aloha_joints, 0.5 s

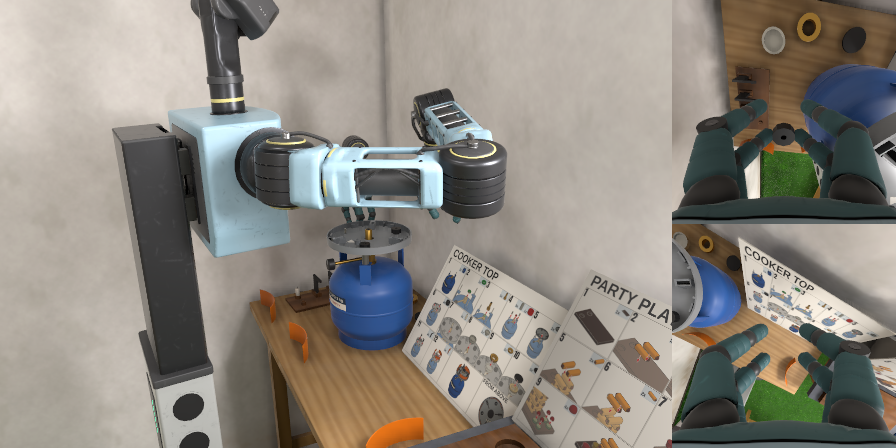R joints 87 47 -76 117 -98 90 -45, 461 -117 1119, 25 12 -96, 42 -91 0, 32, tips 19 -24 131, 19 24 131, -19 24 131, -19 -24 131. L joints 27 40 -15 93 45 -109 106, 486 354 956, 1 0 -100, 4 -100 0, 34, tips 19 25 131, 19 -25 131, -19 -19 131, -19 19 131. Torso joints 788. Base. Camera -208 -1041 1466, 39 87 -31, 90 -42 -5
[0.470, 0.695, -0.261, 1.627, 0.779, -1.896, 1.859, 0.30, 0.019, 0.025, 0.131, 0.019, -0.025, 0.131, -0.019, -0.019, 0.131, -0.019, 0.019, 0.131, 1.518, 0.812, -1.332, 2.049, -1.711, 1.567, -0.780, 0.28, 0.019, -0.024, 0.131, 0.019, 0.024, 0.131, -0.019, 0.024, 0.131, -0.019, -0.024, 0.131, 0.788, 0.000, 0.000, 0.000]

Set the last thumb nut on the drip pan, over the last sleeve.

[0.712, 0.962, -0.615, 1.995, 1.225, -1.914, 1.830, 0.30, 0.019, 0.025, 0.131, 0.019, -0.025, 0.131, -0.019, -0.001, 0.124, -0.019, 0.001, 0.124, 1.517, 0.813, -1.332, 2.049, -1.712, 1.566, -0.780, 0.28, 0.019, -0.023, 0.132, 0.019, 0.023, 0.131, -0.019, 0.024, 0.131, -0.019, -0.024, 0.131, 0.788, 0.000, 0.000, 0.000]
